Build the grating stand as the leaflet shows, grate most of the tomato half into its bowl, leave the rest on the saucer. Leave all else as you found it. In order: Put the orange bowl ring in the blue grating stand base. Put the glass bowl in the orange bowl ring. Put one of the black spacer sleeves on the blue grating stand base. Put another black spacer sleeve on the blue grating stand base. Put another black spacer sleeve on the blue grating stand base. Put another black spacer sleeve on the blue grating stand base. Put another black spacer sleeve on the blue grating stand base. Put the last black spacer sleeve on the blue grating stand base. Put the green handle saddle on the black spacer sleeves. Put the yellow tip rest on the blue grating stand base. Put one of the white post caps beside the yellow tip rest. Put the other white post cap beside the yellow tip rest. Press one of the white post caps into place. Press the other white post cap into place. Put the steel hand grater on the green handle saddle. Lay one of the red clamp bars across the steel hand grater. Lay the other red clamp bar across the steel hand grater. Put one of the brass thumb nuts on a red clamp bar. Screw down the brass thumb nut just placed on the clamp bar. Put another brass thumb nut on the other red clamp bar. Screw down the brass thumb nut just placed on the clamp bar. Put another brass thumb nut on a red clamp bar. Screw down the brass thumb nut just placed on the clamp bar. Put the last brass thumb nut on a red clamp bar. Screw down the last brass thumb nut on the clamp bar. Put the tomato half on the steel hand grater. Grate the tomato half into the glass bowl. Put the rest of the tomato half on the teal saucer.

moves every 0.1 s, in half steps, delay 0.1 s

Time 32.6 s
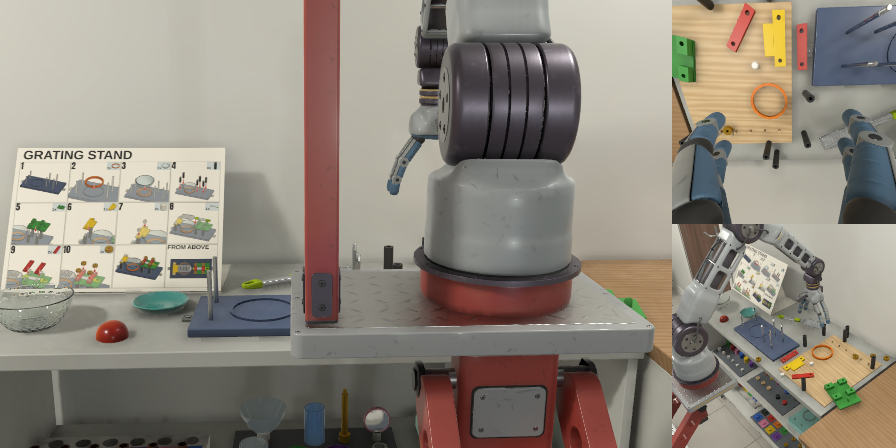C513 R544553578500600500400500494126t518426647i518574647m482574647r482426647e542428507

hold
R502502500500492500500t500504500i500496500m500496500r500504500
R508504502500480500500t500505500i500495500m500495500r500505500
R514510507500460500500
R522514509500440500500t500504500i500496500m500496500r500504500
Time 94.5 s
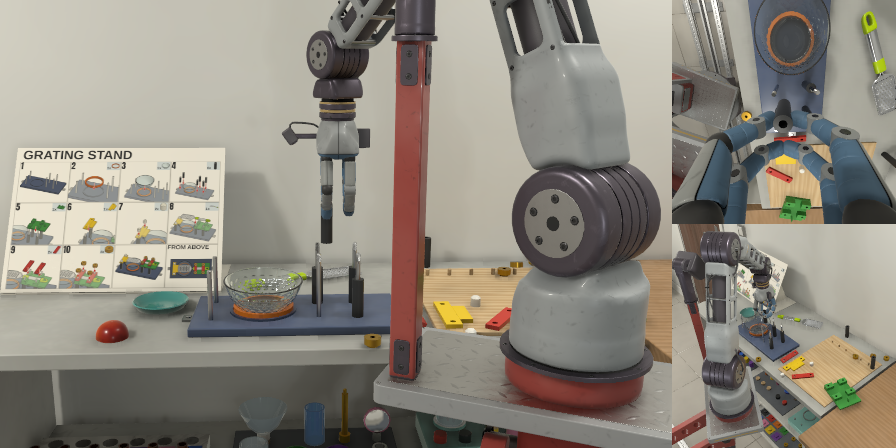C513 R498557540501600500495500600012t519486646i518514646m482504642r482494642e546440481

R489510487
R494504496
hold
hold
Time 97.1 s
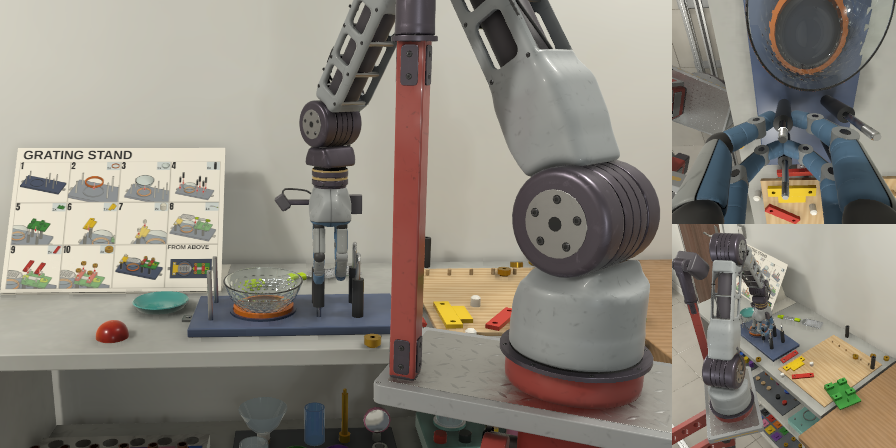C513 R497585538500600499495501600012t519486646i518514646m482504642r482494642e535449494

hold
R500504500
hold
hold
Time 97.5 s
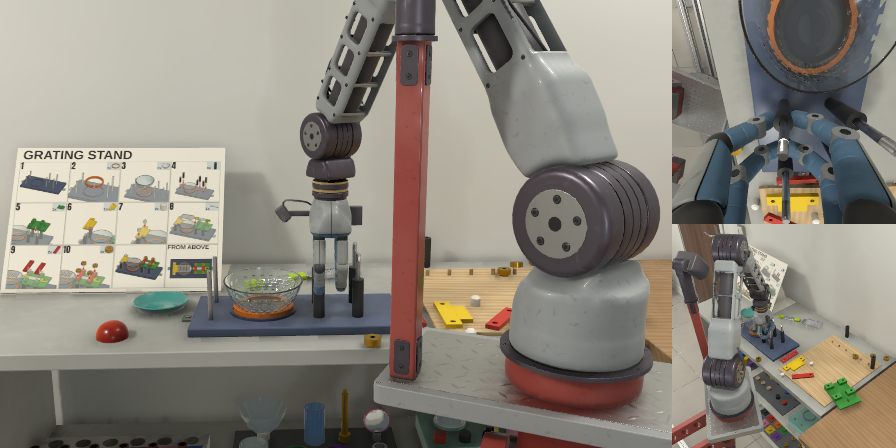C513 R497588538500600499495501600012t519486646i518514646m482504642r482494642e533450495

R500500500500498498500t500513494i500480491m500486493r500514493
Rt500501500i500499500m500499500r500501500
Rt500499500i500501500m500501500r500499500
hold
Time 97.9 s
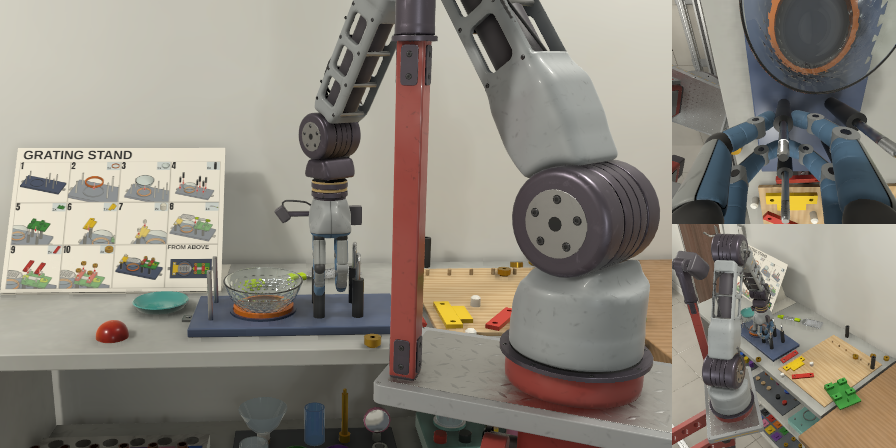C513 R497588538501600499494501600014t519485646i518515646m482505643r482493643e533450495

Rt500499499m500500499r500500499
Ri500500499m500500499r500500499
Rt500495500i500504500m500505500r500496500
Rt500492500i500507500m500512502r500489502
Rt500494501i500508501m500514503r500488503
Rt500499501i500502501m500510503r500491503
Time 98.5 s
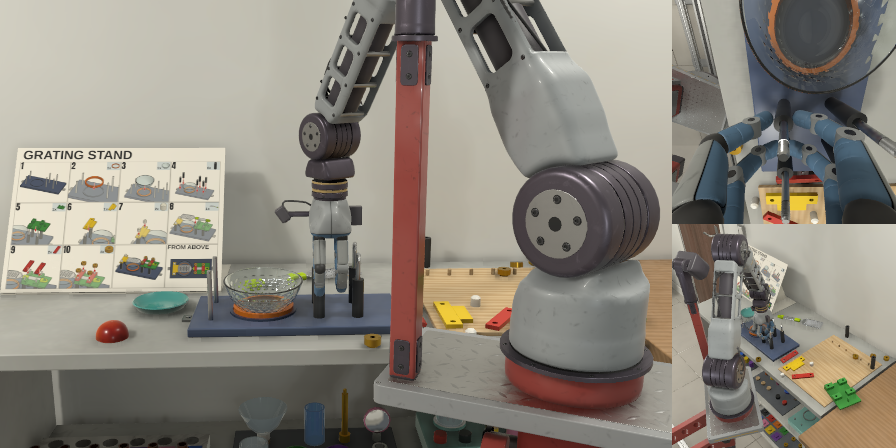C513 R497588538501600499494501600027t519478646i518520646m482513644r482486644e533451495

R500486500t500498501i500503500m500509502r500492502
R500464500i500502500r500494501
R500434502500502502500
R504412506500504502500
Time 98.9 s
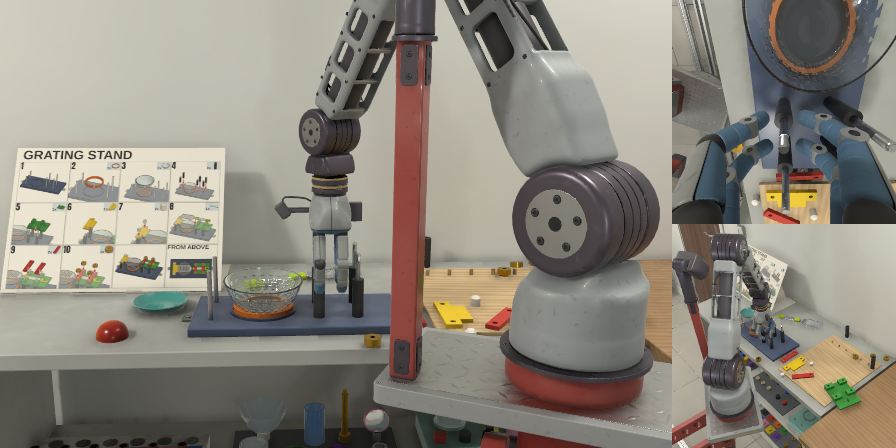C513 R497585538501600499494501600032t519476647i518524646m482522646r482478646e534449494

R517408525500510504500m500502500
R532418550500516508500
R547446574499524514500
R556472585501530516500
